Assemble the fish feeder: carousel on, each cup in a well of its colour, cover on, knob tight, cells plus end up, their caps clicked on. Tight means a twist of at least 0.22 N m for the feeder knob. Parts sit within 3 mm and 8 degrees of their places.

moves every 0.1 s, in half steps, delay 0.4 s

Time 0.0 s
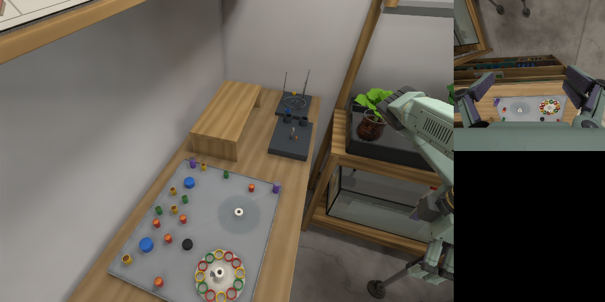C545 R592623301500600500460500408120e613596382

hold
B501501499
B505505497
B511511493
B517517489
B522523485
B527527483
B531531480
B534534478
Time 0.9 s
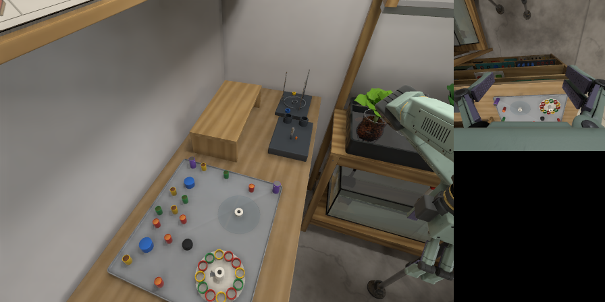C545 R588623301500600500459500409120e609596382

B537537475
B540540474
B542542473
B543543472
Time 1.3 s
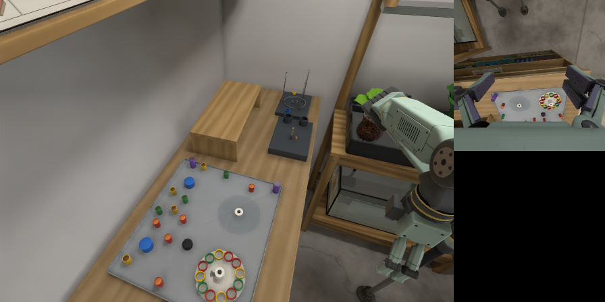C545 R575623301500600500455500411120e601596381

B543543471
B544543471
B543543472
B540540474
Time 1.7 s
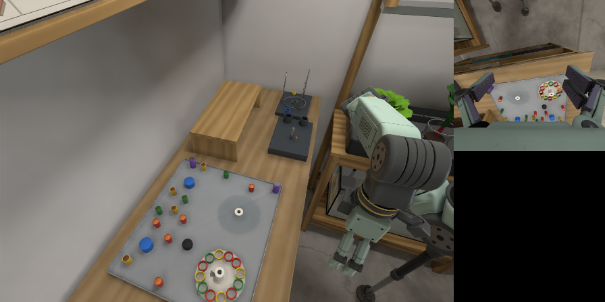C545 R554623304500600500448500414120e585596382

B538538475
B534534478
B530530481
B526526483
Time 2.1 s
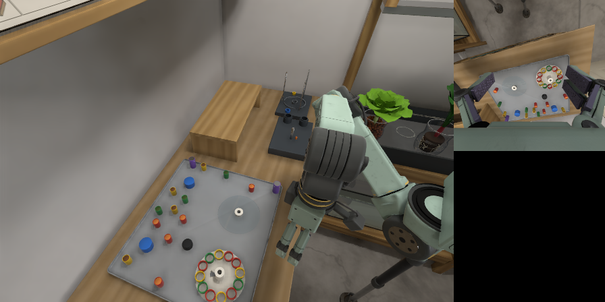C545 R530623309500600500441500419120e568596384

B521521485
B516517489
B511512492
B506506497
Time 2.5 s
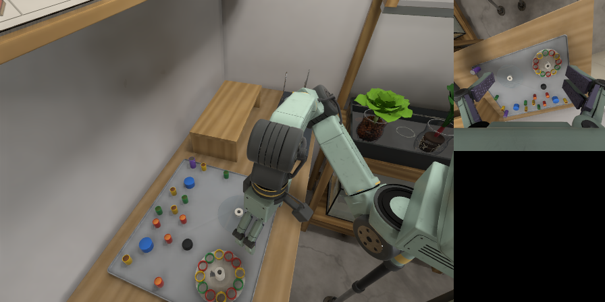C545 R510623314500600500436500423120e552596387

hold
hold
hold
hold
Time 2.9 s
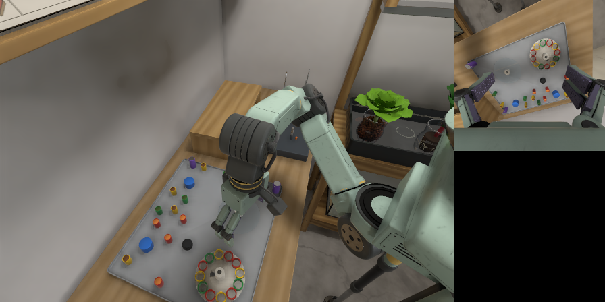C545 R503623317500600500434500425120e548596388

hold
hold
R493510495500500500460
R485522490500500500460
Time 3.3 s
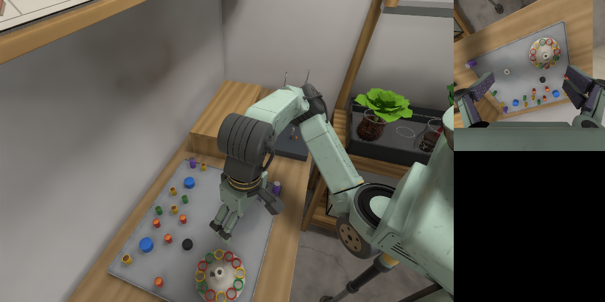C545 R503623317500600500434500425120e548596388

R474542482500500500460
R463558476
R452578469500502500500
R448590466500502502460
R450600467498500502460
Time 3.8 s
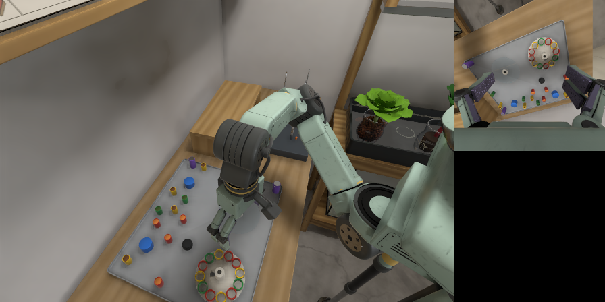C545 R500627315500600500433500425120e545596387

R456602469498500502460
R467596477500502502460
R480582485500502502462e463558503
R491558493e473558508
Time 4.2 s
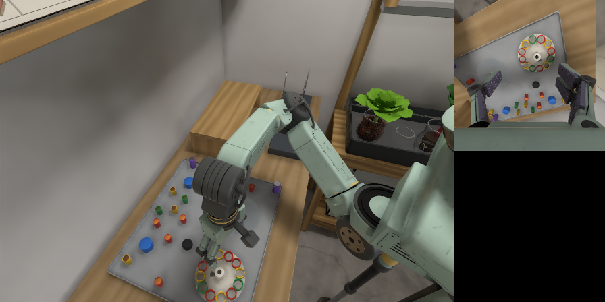C545 R491642309501600501433501426095e538600385

R494540497e487536506
R498518500
R500506500
hold
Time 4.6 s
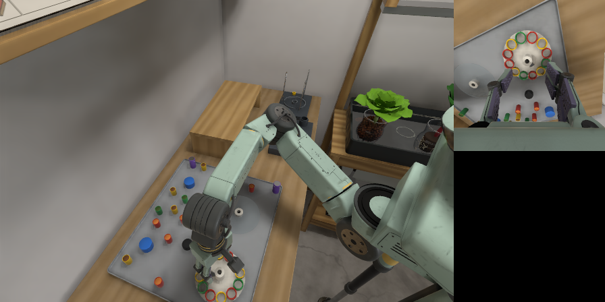C545 R485662305501600500432500427054e527612384

hold
R504512503
R507524505
R509542509
R509554507
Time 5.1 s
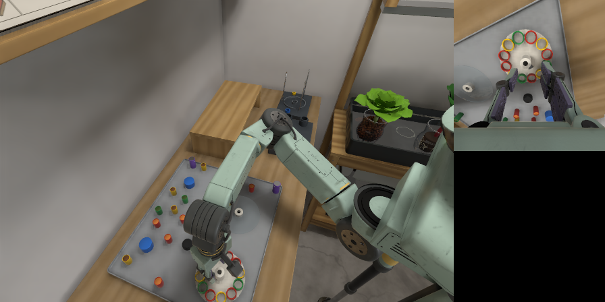C545 R485665305500600500432500427044e527613384

R505558505
R502552502
R500536500
R500522500500500500460
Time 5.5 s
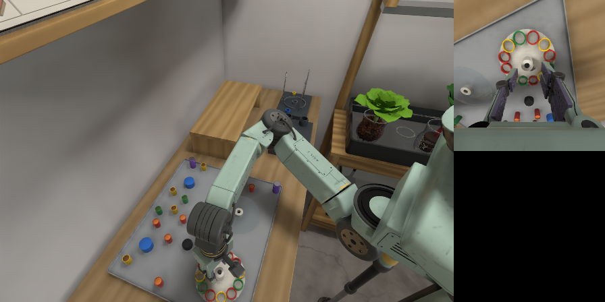C545 R486669306500600500432500427044e528615386

R500508500500500500460
R500502500500500500460
R500498500500500500461
hold
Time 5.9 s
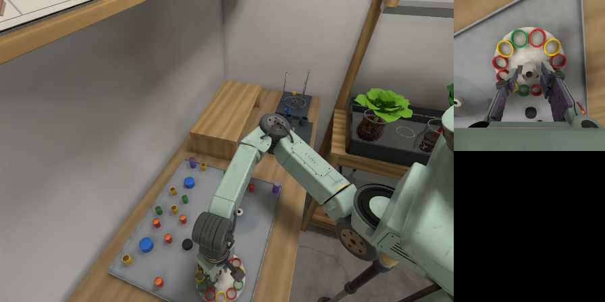C545 R486680307500600500432500427044e527620387

hold
R500500500
hold
R500496500
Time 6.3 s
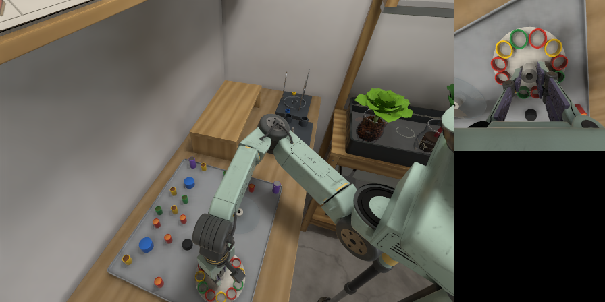C545 R486681307500600500432500427026e527620387

R500484500
R500464500500504500500
R503434505500518500500
R506406513500534500500
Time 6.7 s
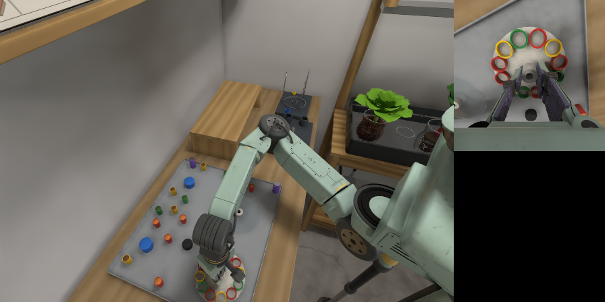C545 R486681307500600500432500427026e527620387

R519392533500544500500
R532396557500550500500
R548420586500556500500
R560446606500560498500
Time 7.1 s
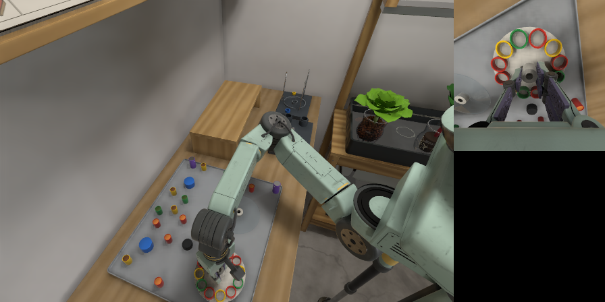C545 R487674307500600500429500430026e528617387

R568474619500564498500
R569492621500568498500
R571502623500570498500
R569502623500572498500
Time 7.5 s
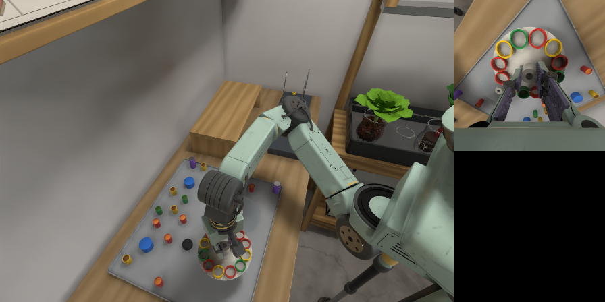C545 R494652320499600500407499464026e550606395

R569502623500576498500
R569500621502576498500
R571500623502578498500
R569500621500578498500
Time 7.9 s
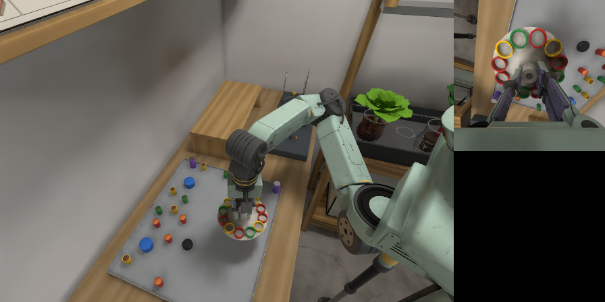C545 R506650342499600499400499504026e573607401

R569502621500578498500e608502463
R569502623500578498500
R569502623502576498500
R569500623502574500500
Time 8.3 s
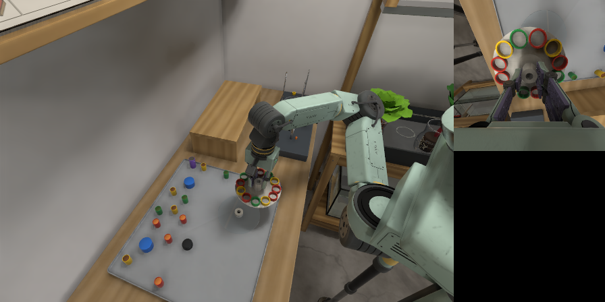C545 R520650367499600500417500555026e602610400

R569500623502572500500
R571500623502572498500
R569502623502568498500
R569502623502566498500
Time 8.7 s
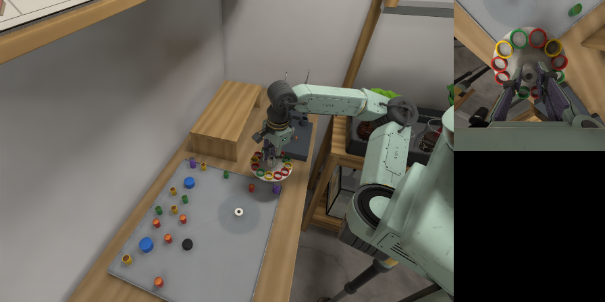C545 R534650392500600499458501591026e621611393

R571504623502562500500
R568504617502556498500
R558508601502550498500
R545512583502546498500
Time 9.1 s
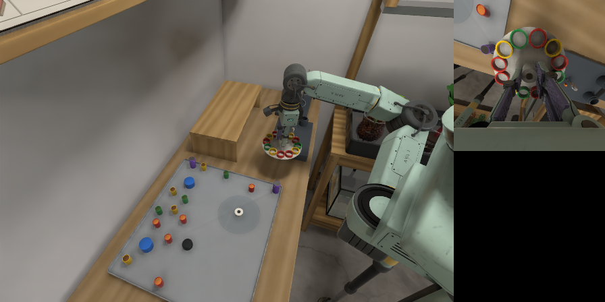C545 R549650420500600499513501599026e631611387

R529516553502532498500
R516518531502520500500
R505514511
hold
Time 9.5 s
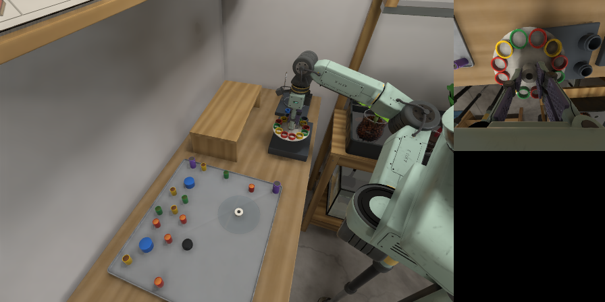C545 R561651441500600499547501588026e630611387

hold
hold
R501504496
R501508492500498500500
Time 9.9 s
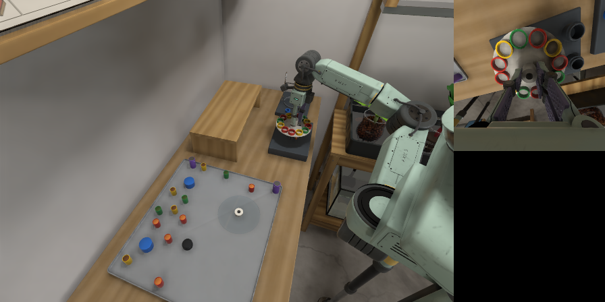C545 R565654448499600500560500580026e630612388

R501516492
R501524496
R500536500
R500542500
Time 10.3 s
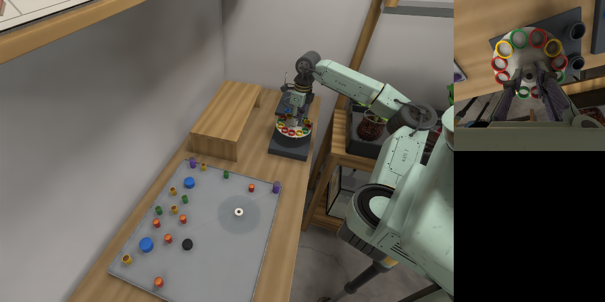C545 R565655448500600500560500580026e630612388

R500544500
R500542500
R500536498
R500530500
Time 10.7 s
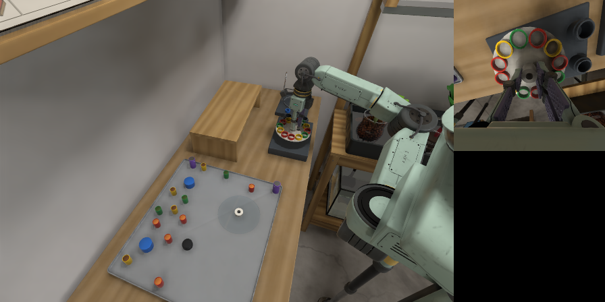C545 R565662447500600500560500580026e632616388

R500522500
R500518500
hold
R500502500
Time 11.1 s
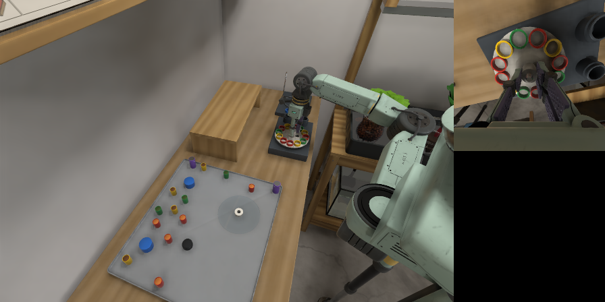C545 R565670447500600500560500580026e634619388

hold
hold
R500500500500500500512
hold
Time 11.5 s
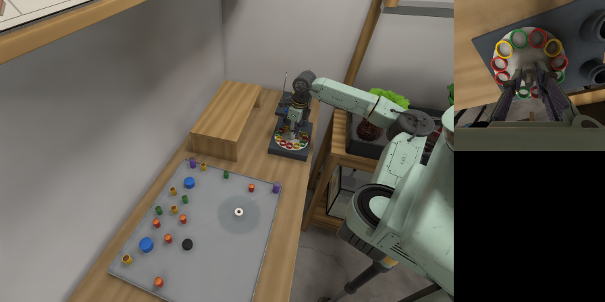C545 R565672447500600500560500580026e634620389

hold
hold
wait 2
R500492500
R500478500
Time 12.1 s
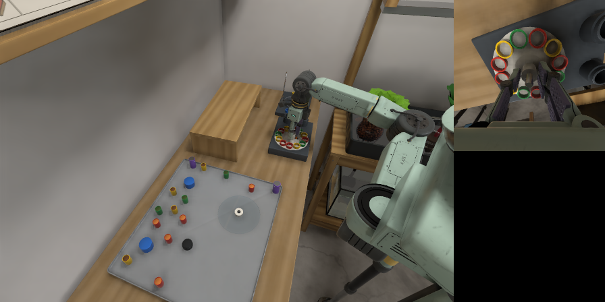C545 R565672447500600500560500580038e634620389

R498456498500504500500
R495432493500512498500
R481422477500526500497
R459428450500540500500
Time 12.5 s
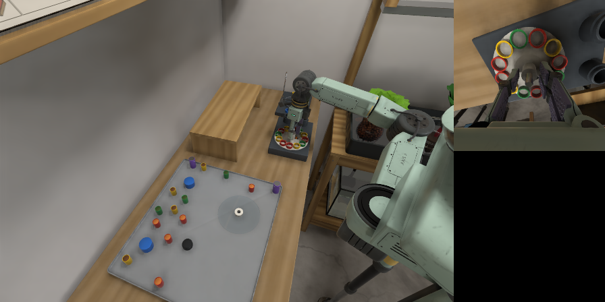C545 R565670447500600500560500580038e634620389

R438446424500552500500
R425468406498560500500e484472500
R419486400498566500500e481482505
R416498397498572500500e473496516
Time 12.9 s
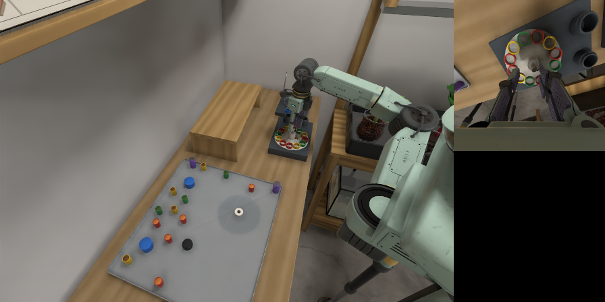C545 R561656442500600500572500569035e631611387

R416502397498574500500e467496519
R414504395498574502500e460500525
R416508397500574502500e454492524
R418516397500572502500e445500530
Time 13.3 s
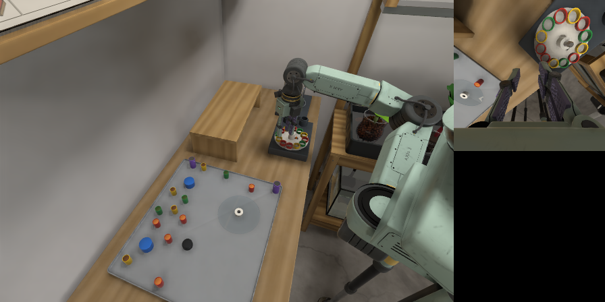C545 R545651422501600501595499530035e627606387

R421530402498568502500e436516539
R425550406498564502500e431528543
R440568427498558500500e438534538
R459580450498550500500e458532528
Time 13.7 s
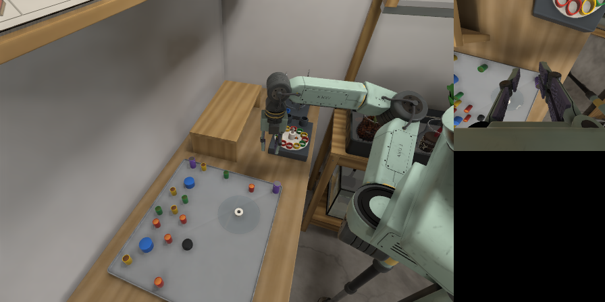C545 R529653400500600501597500478035e618604392

R478576473498536502500e478522515
R492560489500518502500e493516509
R500534498
hold
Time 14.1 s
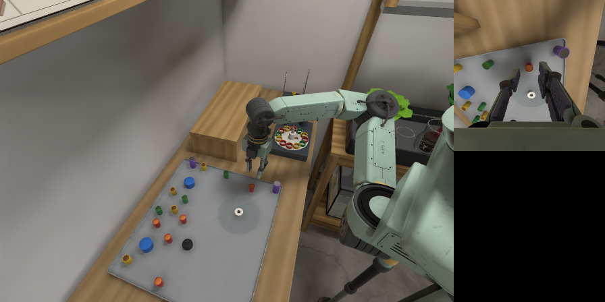C545 R516666385501600500580499440035e605610399

hold
hold
hold
R500510500
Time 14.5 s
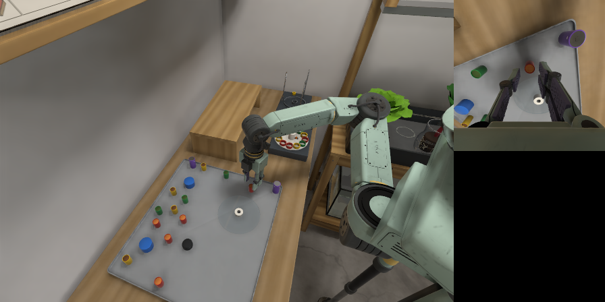C545 R515674383500600500575500434035e604612401

R500518500
R500528500
R500530500
R500526500
R500514500500500500481
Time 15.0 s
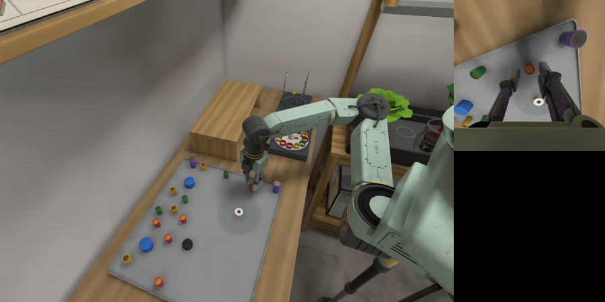C545 R515675383500600500575500434035e604612401

hold
hold
hold
hold
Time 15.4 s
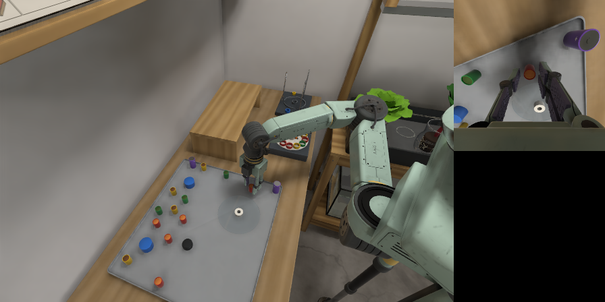C545 R515681383500600500575500434035e604615402

hold
R500498500
R500484500500500500495
R502466502500502500500
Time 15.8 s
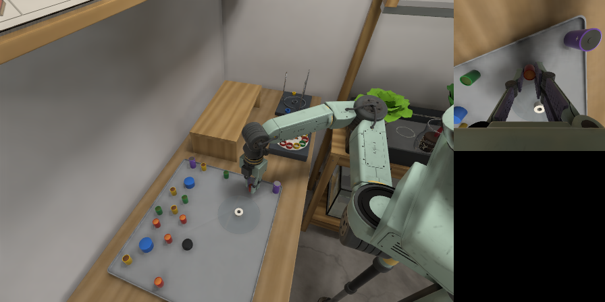C545 R515681383500600500575500434020e604615402

R509438509500506500500
R519418521500510500500
R542416544500514500500e548478475
R565430570500516500500
R582458591498516500500
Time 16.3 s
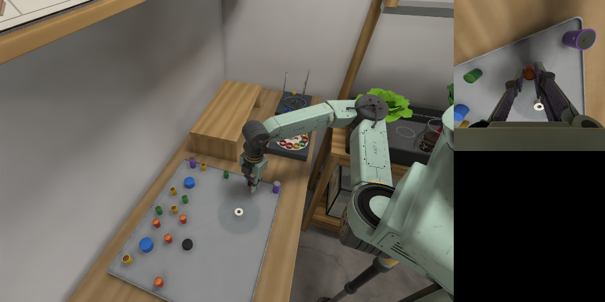C545 R515676383500600500575500433020e605612400

R587480597498518498500
R594494602500520498500
R593500600502518498500e559522472
R593502600502518498500
